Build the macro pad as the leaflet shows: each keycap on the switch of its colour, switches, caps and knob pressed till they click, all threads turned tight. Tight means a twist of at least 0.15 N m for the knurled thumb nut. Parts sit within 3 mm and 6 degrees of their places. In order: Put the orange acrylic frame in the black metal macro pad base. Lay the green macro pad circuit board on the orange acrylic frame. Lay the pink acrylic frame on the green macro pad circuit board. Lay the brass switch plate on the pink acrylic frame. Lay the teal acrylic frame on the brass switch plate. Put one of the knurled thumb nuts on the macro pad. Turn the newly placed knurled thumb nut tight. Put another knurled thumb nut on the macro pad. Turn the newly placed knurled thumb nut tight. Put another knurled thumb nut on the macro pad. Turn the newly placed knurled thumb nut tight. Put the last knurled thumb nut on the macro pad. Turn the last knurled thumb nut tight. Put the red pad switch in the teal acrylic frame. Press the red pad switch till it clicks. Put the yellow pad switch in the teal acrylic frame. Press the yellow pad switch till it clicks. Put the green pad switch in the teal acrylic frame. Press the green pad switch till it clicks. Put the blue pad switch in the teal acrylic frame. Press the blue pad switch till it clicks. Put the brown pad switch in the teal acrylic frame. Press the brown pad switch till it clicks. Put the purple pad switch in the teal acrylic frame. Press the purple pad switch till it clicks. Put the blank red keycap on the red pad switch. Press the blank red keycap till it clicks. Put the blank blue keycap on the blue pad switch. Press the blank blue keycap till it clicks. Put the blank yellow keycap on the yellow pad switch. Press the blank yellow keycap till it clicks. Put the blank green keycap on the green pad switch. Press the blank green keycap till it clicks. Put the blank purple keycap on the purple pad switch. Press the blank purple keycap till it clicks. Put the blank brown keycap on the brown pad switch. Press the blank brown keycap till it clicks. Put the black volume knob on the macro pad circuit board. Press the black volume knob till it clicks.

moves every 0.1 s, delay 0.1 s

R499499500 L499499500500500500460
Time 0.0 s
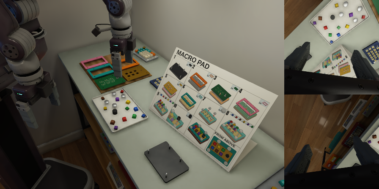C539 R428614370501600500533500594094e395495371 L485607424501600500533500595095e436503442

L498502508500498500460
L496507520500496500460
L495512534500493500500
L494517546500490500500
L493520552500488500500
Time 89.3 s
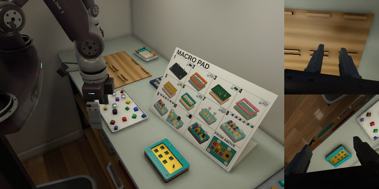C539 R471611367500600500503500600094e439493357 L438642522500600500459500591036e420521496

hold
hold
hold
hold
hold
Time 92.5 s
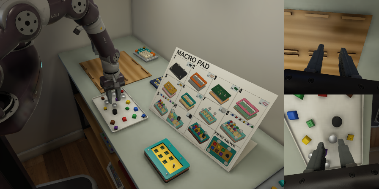C539 R469659440500600500413500450031e449542410 L438642522500600500459500591036e420521496

hold
hold
R499504495501499500500
R498509493
R498510494
R499509497
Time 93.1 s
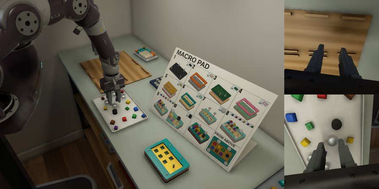C539 R469662438499600500414500450031e450544410 L438642522500600500459500591036e420521496

R500508499
R499508499
R499507499
R499506499
R500503499
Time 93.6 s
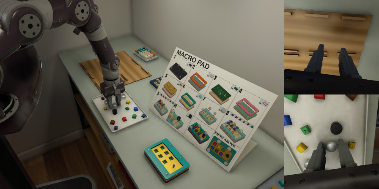C539 R469667438500600500414500450031e450548411 L438642522500600500459500591036e420521496

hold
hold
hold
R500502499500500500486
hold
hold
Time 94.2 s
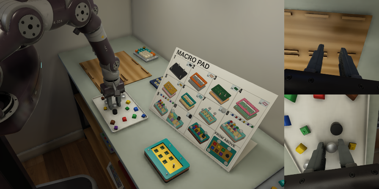C539 R469667438500600501414500450021e450549411 L438641522500600500459500591036e420521496

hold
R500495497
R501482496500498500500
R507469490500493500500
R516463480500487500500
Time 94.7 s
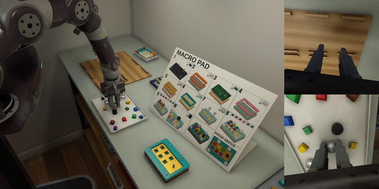C539 R470662438500600501415501447021e451542409 L438642522500600500459500591036e420521496

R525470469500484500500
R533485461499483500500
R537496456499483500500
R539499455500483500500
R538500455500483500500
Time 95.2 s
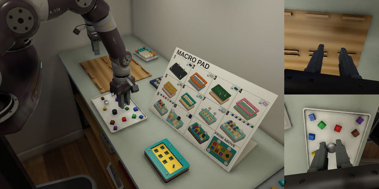C539 R487652419500600501435500424021e462534394 L438641522500600500459500591036e420521496

R538500455499483500500
R538499455499483499500
R538499455500483499500
R538500456500484499500
R539500456500483499500
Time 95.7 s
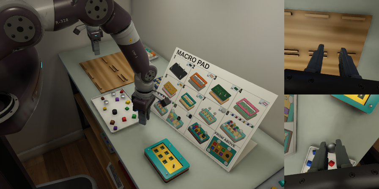C539 R508652396500600501462500408021e474537377 L438641522500600500459500591036e420521496

R538500455500483500500
R537500456500484500500
R529505465500487499500
R517513480500491499500
R507514491499495499500
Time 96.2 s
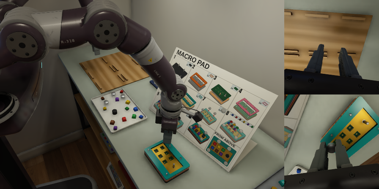C539 R526654375499600501488501401021e482546365 L438641521500600500459500591036e420521496

R502507496
hold
hold
hold
R499501504
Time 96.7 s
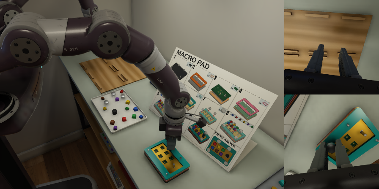C539 R527657374500600500491500400021e482548364 L438641522500600500459500591036e420521496

R499503508
R499504506
R499504502
R499503499501500500500
R499502498
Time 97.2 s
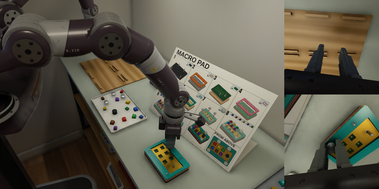C539 R527659377500600500491500400021e482550366 L438642522500600500459500591036e420521496

R499502499
R499503499
hold
hold
R499500499500524500500
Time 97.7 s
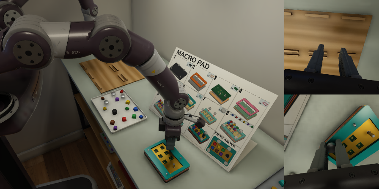C539 R527660376500600500491500400021e482551366 L438641522500600500459500591036e420521496

R499500500500549500500
R499500500499557500500
R499500500499558500500
R499500500499558500500
R499500500500558500500
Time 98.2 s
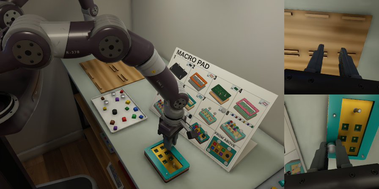C539 R527660376500600500416500445021e482551366 L438641522500600500459500591036e420521496

R499500500500558500500
R499500500500558501500
R500500500500558501500
R500500500500557500500
R500500500500557500500
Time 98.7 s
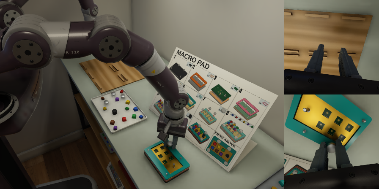C539 R527660376500600500413500549021e482551366 L438641522500600500459500591036e420521496

R500500500500557500500
R500500499499558500500
R500500499499558500500
R500500499500558500500
R500500499500557500500
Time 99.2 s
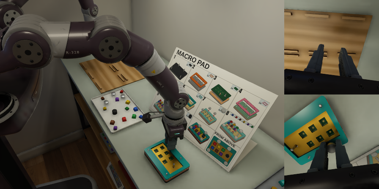C539 R527660376500600500503500600021e482551366 L438642522500600500459500591036e420521496

R500500499500557500500
R500500499500558500500
R500500499499558500500
R500500499499558500500
R499500499499557500500
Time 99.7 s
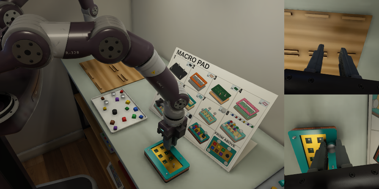C539 R527660376500600500590500543021e482551366 L438641522500600500459500591036e420521496

R499500499499558500500
R499500499499558500500
R499500499500558499500e503498501 Le501502500
R499500499500558499500
R499500499499554500500
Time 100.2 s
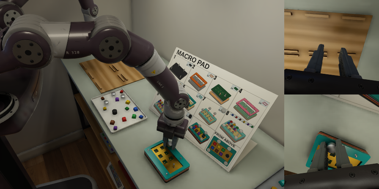C539 R527661376500600501580500440021e483550366 L438642522500600500459500591036e420522496

R499500499499533500500
R499500499500512500500
hold
hold
R499499499500475500510
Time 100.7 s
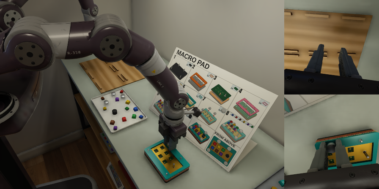C539 R527661376500600500549500413021e483550366 L438641522500600500459500591036e420521496

R500499500500451500507
R500499500501443500500
R499499499501442500500
R499498499501442500500
R499498499501442500500
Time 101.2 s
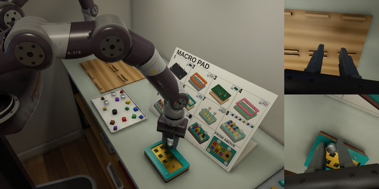C539 R527660377500600500599500486028e482550366 L438641522500600500459500591036e420521496

R499499499501442500500
R499499499500443500500
R500499499500443500500
R500499499501442500500
R499499499501442500500
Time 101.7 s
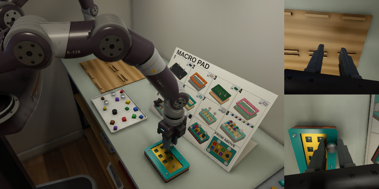C539 R527660377500600500558500581028e482551366 L438641522500600500459500591036e420521496

R499498499501442500500
R499499499501443500500
R499499499500443500500
R499499499500442500500
R499499499501442500500
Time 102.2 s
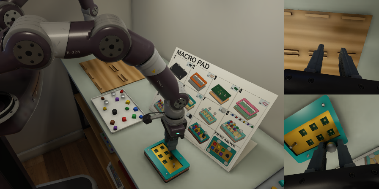C539 R527660377500600500455500589028e482550366 L438641522500600500459500591036e420521496

R499499499501442500500
R499499499501442499500
R499499499501442499500
R499498499500442500500
R500498499500442500500
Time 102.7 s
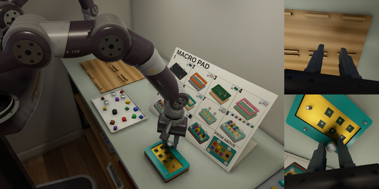C539 R527660377500600501400500500028e482550366 L438641522500600500459500591036e420521496

R500499499501442500500
R499499499501442500500
R499498499501443499500
R499498499501442499500
R499499499500446500500
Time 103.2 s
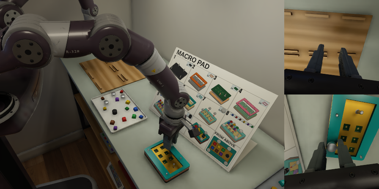C539 R527659377500600501454501411028e482550366 L438641522500600500459500591036e420521496

R499499499500467500500
R500499499501488500500
hold
hold
R498500499499525500489
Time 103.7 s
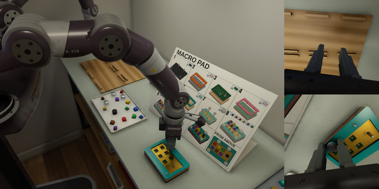C539 R527659377500600501493501400028e482550366 L438641522500600500459500591036e420521496

R498500499499549500500
R499500499499557500500
R499499499499558500500
R499499499499558500500
R499499499500558500500
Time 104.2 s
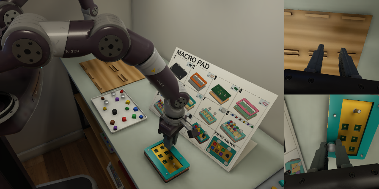C539 R527659376500600500417500444021e482550366 L438642522500600500459500591036e420521496

R499499499500558500500
R499500499499558500500
R499499499499558500500
R499499499500558500500
R499499499500558500500
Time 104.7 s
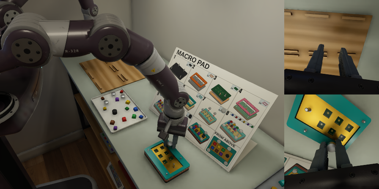C539 R527659376500600500412500548021e482550366 L438642522500600500459500591036e420521496

R499500499499558500500e503499501 Le501501500
R499499499499558500500
R500499499500558499500
R500499499500558499500
R500500499500558500500
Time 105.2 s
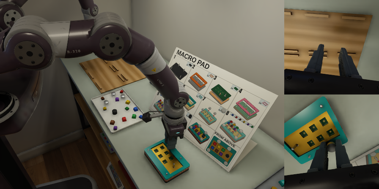C539 R527659376500600500503500600021e482549366 L438641522500600500459500591036e420521496

R500499499500557500500
R500499499499558500500
R500499498499558500500
R499499498499558500500
R499499498499558499500
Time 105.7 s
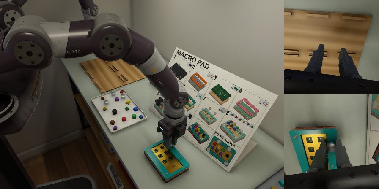C539 R527660377500600500590500544021e482550366 L438642522500600500459500591036e420521496

R499499498499558499500
R499499498500558500500
R499499498500558500500
R499499498499558500500
R499499498499554500500
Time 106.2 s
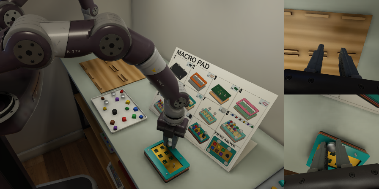C539 R527660377500600500580500440021e482550366 L438642522500600500459500591036e420521496

R499499499500534500500
R499499499500512500500
hold
hold
R499499498500475500510
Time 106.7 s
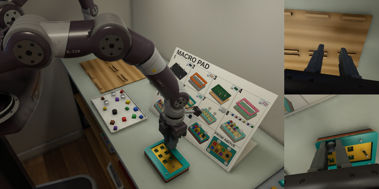C539 R527660376500600500549500413021e482550366 L438641522500600500459500591036e420521496

R499499498500451500507
R499499499500443500500
R499500499501442500500
R499500499501442500500
R499499499501442500500
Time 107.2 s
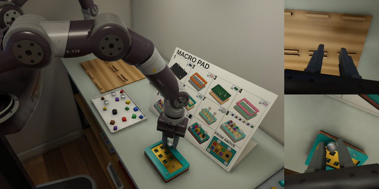C539 R527660376500600500599500485028e482550366 L438641522500600500459500591036e420521496

R499499499501442500500
R499499499501442500500
R499499499500442500500
R499499499500442500500
R499499499501442500500
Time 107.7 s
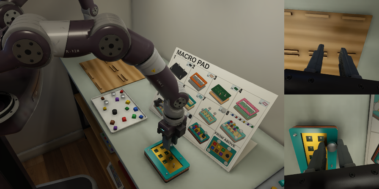C539 R527660376500600500559500581028e482550366 L438641522500600500459500591036e420521496

R499499499501442500500
R499499499500442500500
R499499499500442500500
R499499499500442500500
R499499499501442500500
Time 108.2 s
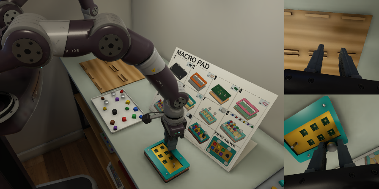C539 R527660376500600500455500589028e482550366 L438641522500600500459500591036e420521496

R499499499501442501500
R499500499500442500500
R500500499500442500500
R500499499501442500500
R499499499501442500500
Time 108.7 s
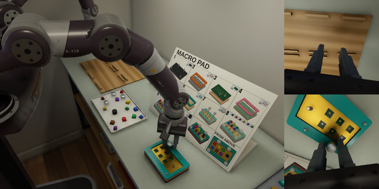C539 R527660376500600500400500501028e482550366 L438641522500600500459500591036e420521496

R499499499501442499500
R499499499501443499500
R499499499500442500500
R499499499500442500500
R500499500501447500500
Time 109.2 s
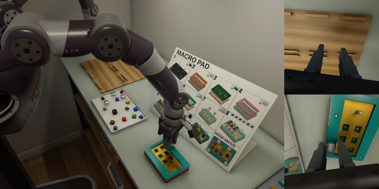C539 R527660376500600500454500411028e482550366 L438641522500600500459500591036e420521496

R499499499501466500500
hold
hold
R500499499500500500500
hold
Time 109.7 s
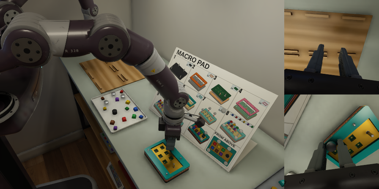C539 R527660376500600500493500400028e482550366 L438641522500600500459500591036e420521496

hold
R499500499500525500489
R499500499499549500500
R499500499499557500500
R499500499499557500500e503498501 Le501501499
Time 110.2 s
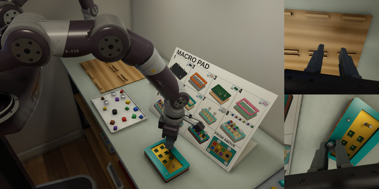C539 R527660376500600500448500414021e482550366 L438641522500600500459500591036e420521496

R499500499500558500500
R499500499500558500500
R499500499499558500500
R499500499499558500500
R499500499499558500500
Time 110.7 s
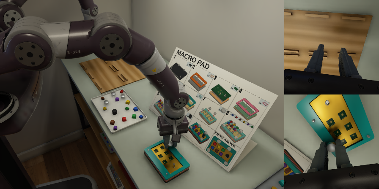C539 R527660376500600500400500506021e483550366 L438642522500600500459500591036e420522495

R499500499500558500500
R499500499500557500500
R499500499500558500500
R499500499499558500500
R499500499499558500500
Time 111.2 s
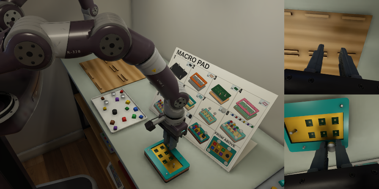C539 R527660376500600500460500592021e483550366 L438642522500600500459500591036e420522495

R499500499500558499500
R499499499500558499500
R499499499500558500500
R499499499500558500500
R499499499499558500500
